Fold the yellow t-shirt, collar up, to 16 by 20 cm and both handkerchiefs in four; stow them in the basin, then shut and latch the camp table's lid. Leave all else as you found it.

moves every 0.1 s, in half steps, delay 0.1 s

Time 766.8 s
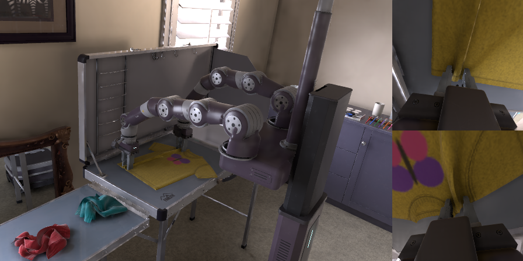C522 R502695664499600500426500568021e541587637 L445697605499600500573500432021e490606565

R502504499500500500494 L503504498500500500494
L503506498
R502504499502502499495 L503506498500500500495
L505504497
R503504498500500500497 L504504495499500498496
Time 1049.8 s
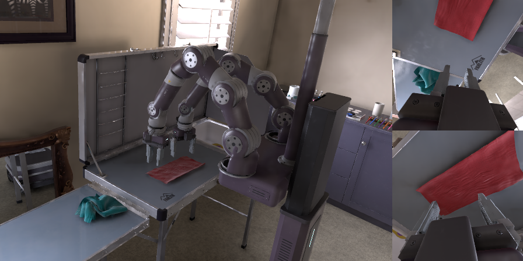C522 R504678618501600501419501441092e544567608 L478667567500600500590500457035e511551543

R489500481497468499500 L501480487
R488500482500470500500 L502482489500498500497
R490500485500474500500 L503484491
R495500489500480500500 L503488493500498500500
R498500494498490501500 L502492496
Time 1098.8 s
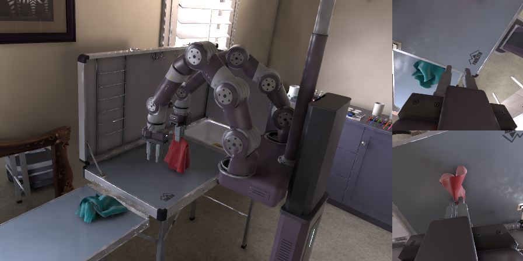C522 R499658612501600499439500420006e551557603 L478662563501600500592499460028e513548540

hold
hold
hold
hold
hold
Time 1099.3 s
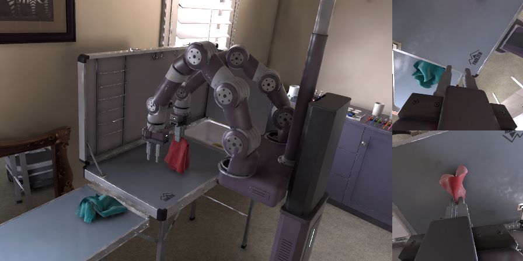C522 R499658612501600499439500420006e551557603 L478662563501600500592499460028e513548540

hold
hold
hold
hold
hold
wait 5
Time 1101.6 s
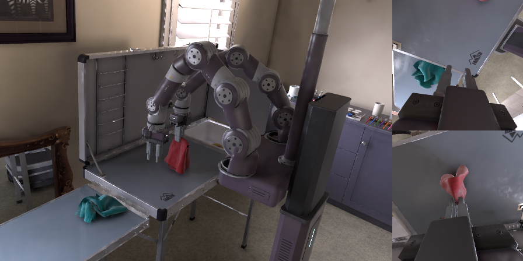C522 R499658612501600499439500420006e551557603 L478662563501600500592499460028e513548540

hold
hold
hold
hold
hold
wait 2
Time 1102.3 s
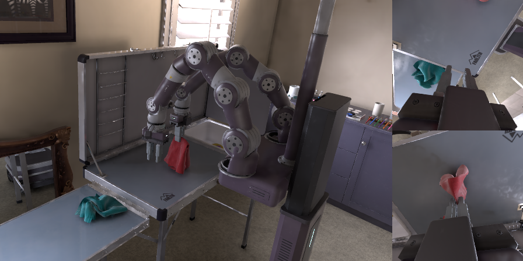C522 R499658612501600499439500420006e551557603 L478662563501600500592499460028e513548540

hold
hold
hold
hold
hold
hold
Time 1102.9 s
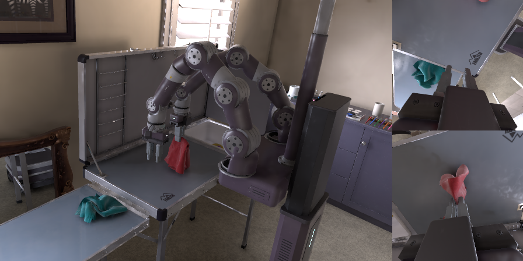C522 R499658612501600499439500420006e551557603 L478662563501600500592499460028e513548540

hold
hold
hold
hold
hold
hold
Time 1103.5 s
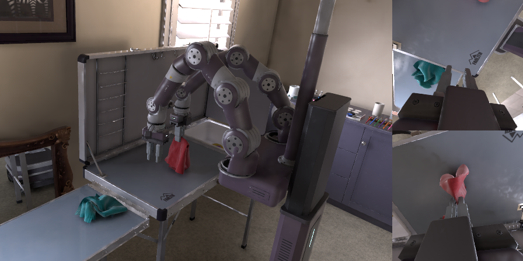C522 R499658612501600499439500420006e551557603 L478662563501600500592499460028e513548540

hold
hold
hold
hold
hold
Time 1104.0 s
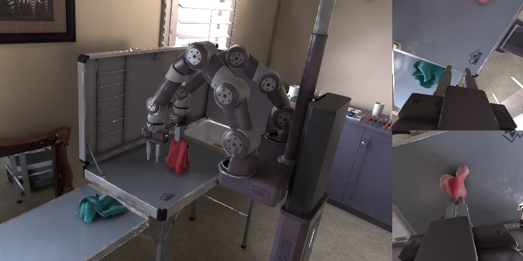C522 R499658612501600499439500420006e551557603 L478662563501600500592499460028e513548540

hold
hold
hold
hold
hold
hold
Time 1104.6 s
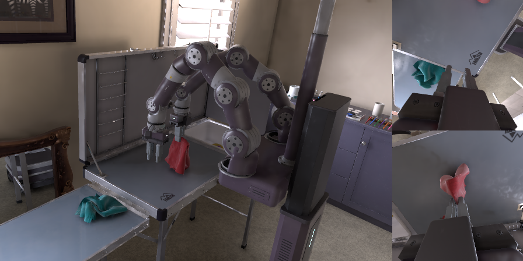C522 R499658612501600499439500420006e551557603 L478662563501600500592499460028e513548540

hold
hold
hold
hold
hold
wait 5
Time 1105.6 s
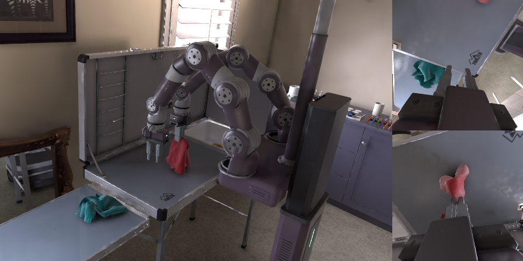C522 R499658612501600499439500420006e551557603 L478662563501600500592499460028e513548540

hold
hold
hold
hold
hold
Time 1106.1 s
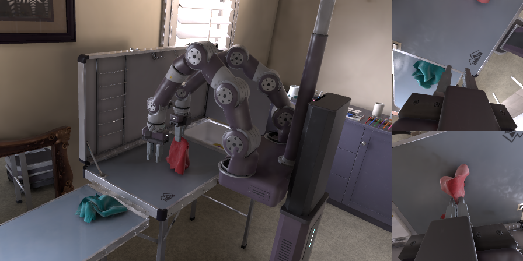C522 R499658612501600499439500420006e551557603 L478662563501600500592499460028e513548540

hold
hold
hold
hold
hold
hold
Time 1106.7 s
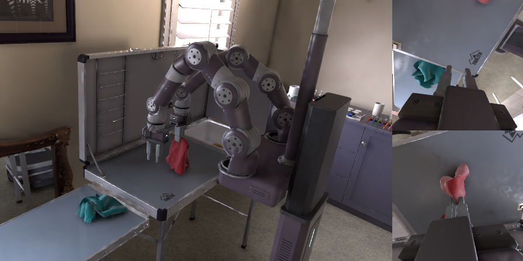C522 R499658612501600499439500420006e551557603 L478662563501600500592499460028e513548540

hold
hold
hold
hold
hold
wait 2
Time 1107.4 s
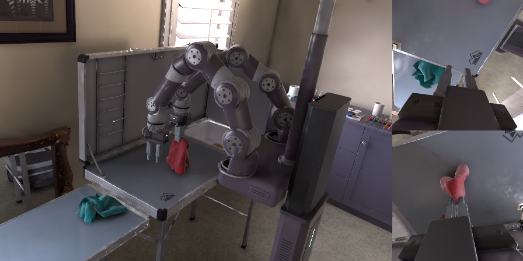C522 R499658612501600499439500420006e551557603 L478662563501600500592499460028e513548540

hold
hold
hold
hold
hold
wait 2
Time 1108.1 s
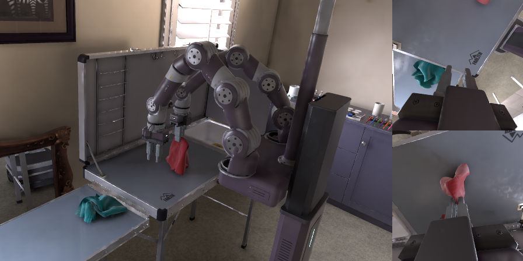C522 R499658612501600499439500420006e551557603 L478662563501600500592499460028e513548540

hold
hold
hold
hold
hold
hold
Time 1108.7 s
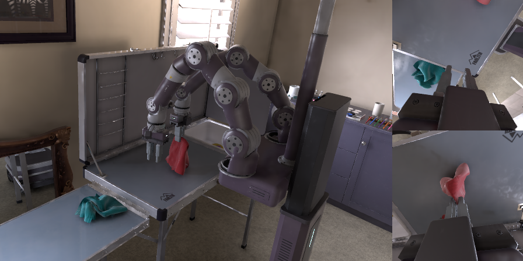C522 R499658612501600499439500420006e551557603 L478662563501600500592499460028e513548540

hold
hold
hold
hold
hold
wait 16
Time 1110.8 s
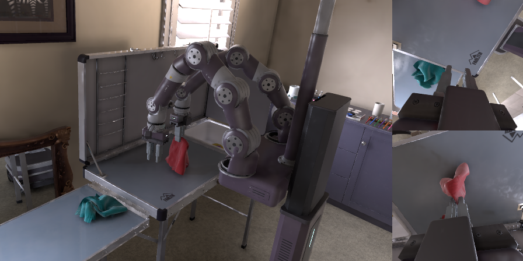C522 R499658612501600499439500420006e551557603 L478662563501600500592499460028e513548540

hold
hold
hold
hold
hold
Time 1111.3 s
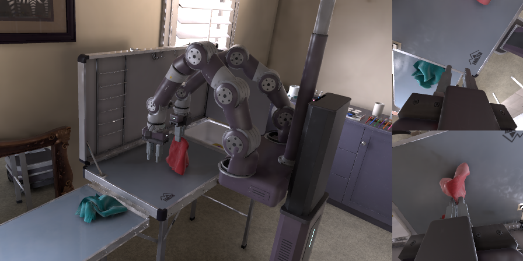C522 R499658612501600499439500420006e551557603 L478662563501600500592499460028e513548540

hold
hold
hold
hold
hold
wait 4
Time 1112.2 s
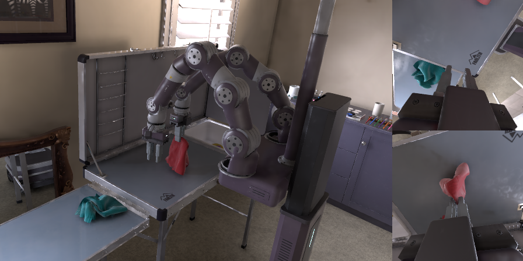C522 R499658612501600499439500420006e551557603 L478662563501600500592499460028e513548540

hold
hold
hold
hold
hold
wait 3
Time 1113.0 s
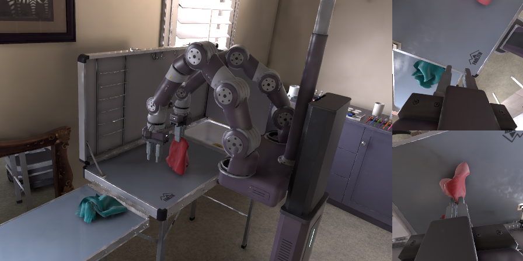C522 R499658612501600499439500420006e551557603 L478662563501600500592499460028e513548540

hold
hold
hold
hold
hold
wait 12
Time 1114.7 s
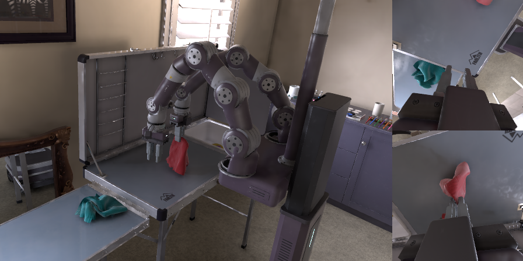C522 R499658611501600499440500420006e551557603 L478662563501600500592499460028e513548540

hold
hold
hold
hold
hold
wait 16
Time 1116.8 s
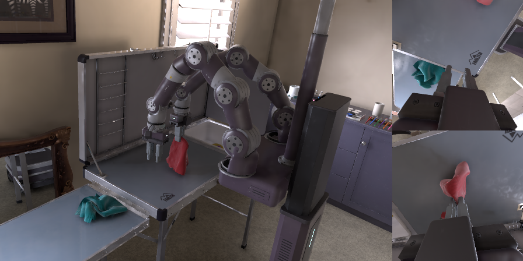C522 R499658612501600499439500420006e551557603 L478662563501600500592499460028e513548540

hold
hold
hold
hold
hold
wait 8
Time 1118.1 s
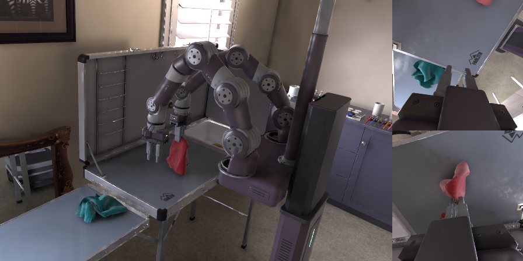C522 R499658612501600499439500420006e551557603 L478662563501600500592499460028e513548540

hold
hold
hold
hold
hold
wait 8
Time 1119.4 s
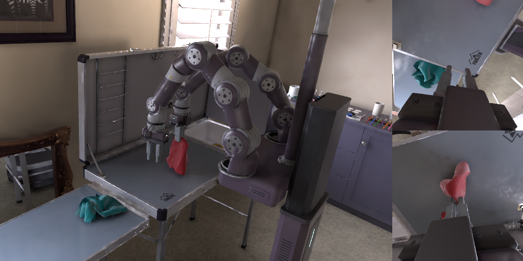C522 R499658612501600499439500420006e551557603 L478662563501600500592499460028e513548540

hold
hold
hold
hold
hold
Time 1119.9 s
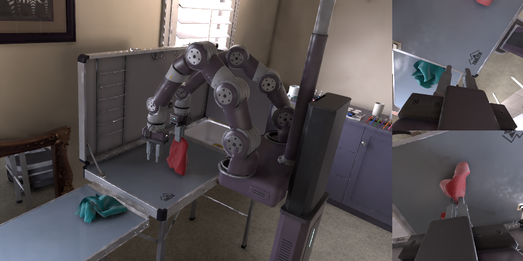C522 R499658612501600499439500420006e551557603 L478662563501600500592499460028e513548540

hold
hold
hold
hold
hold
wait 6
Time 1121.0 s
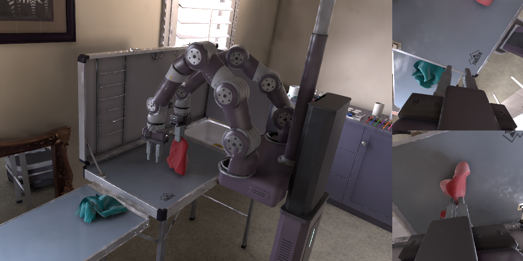C522 R499658612501600499439500420005e551557603 L478662563501600500592499460028e513548540

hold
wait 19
R504498499500508500500
R510498500500516500500 L501498502
R516498499501524502500 L502498503
R519498499501530502500 L503500505500500500503
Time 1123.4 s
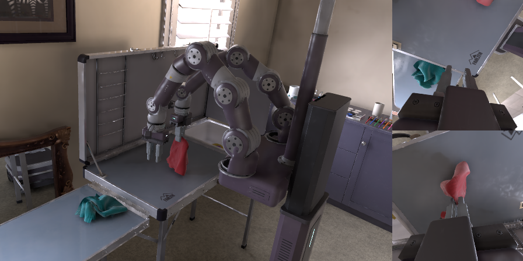C522 R500659612501600499433500426005e552556603 L477662564501600500592499460028e513549541

R520498498500532500500 L502500503
R520500498499534498500 L501500504501502502500
R519500499500534500490 L501500504
R519498499500532500500 L501500504
R522498497500532500500 L501498504
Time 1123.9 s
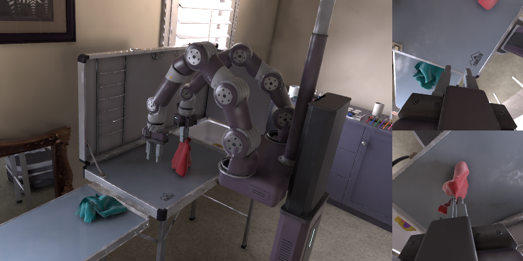C522 R505659611500600500413500450002e554553603 L477662565500600500591500459031e512549541

R522498497500534500500 L502498506500502500500
R523500499500534500500 L502500506
R522500500500532500500 L501500504500502500503
R520500498500532500500 L501498504
R522498497502532499500 L502498506
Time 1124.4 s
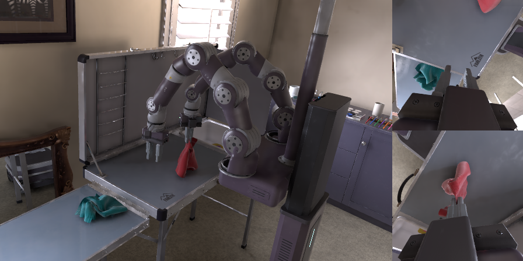C522 R510659611500600499402499479002e557551602 L477663566500600500591500458034e512550542

R524500496502532499500 L502500506501502502500
R527502496499532498500 L501500504
R528502495499534498500 L501500504500502500500
R529504497500534500500 L501500504500502500503
R528504495500532500500 L501500504500502500500
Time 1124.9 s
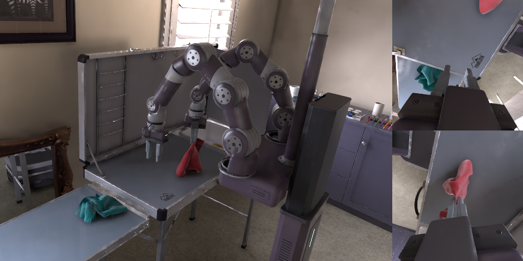C522 R517660610500600500401500511002e560549602 L477663568500600500590500456036e512550543

R528506495500532500500 L501498504500502500500
R527508496500534500500 L499500506500502500500
R525508497500534500500 L500500507500504500500
R519510496500532500500 L501500509
R515510497500532500500 L500500510500502500504
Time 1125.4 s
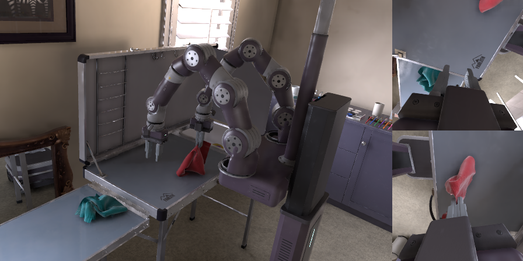C522 R523662609500600500409500541002e562548602 L476663569500600500589500454037e511551544

R507514500500528500500 L497504514500504500500
R498520504500520500500 L498506521500504500505
R483528514500510500500 L494510531501506502500
R470532523500504500500 L492512537501506502503
R462530529 L493510536500506500500
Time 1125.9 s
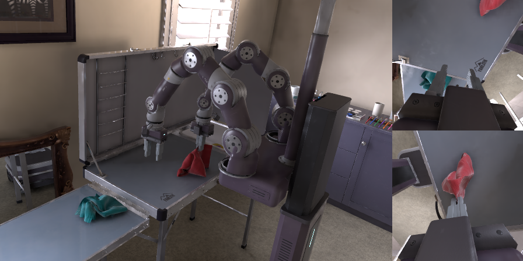C522 R522668611500600499418501557002e557554604 L475666575500600500587500450049e509555549

R462528529 L494508531500506500500
R462526526 L495506525
R464526525 L496506522501504502505
R465528527 L495506521501504502500
R465530527 L496508519500504500500
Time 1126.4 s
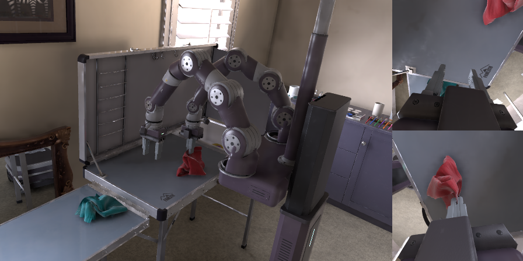C522 R511676618501600499418501558002e548563609 L473668583500600500584500446054e508559553

R465532524 L496506519500504500500
R467534523 L498506518500504500504
R467534523 L498506518
R468534524 L496508519501502502503
R468534524 L496508519501502502500
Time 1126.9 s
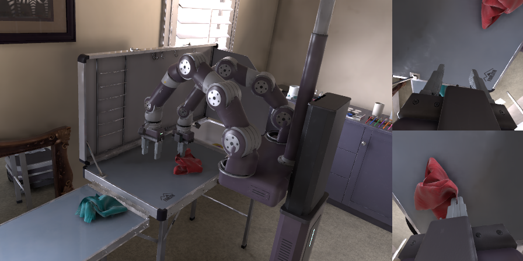C522 R501686625501600499418501558002e541575614 L472671589500600499583500444061e507562557

R467532523 L496508519500502500500
R474526518 L497504517
R482520512 L498504511
R490510507
hold
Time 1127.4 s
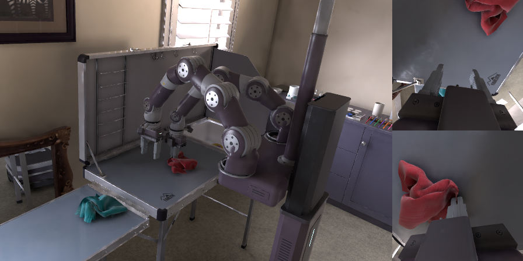C522 R494693630500600499418501558002e538584616 L471673593500600499582500443061e506565559

L503498501
hold
hold
hold
L516490501503502498509
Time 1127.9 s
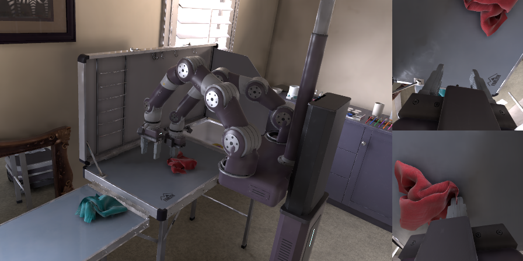C522 R494694630500600500418500557002e538584616 L471673593500600499582500443061e506565559

L532482505508502494525
L550474509513502494500
L558468511513500491508
L551472511513500491500
L539480507510502493500
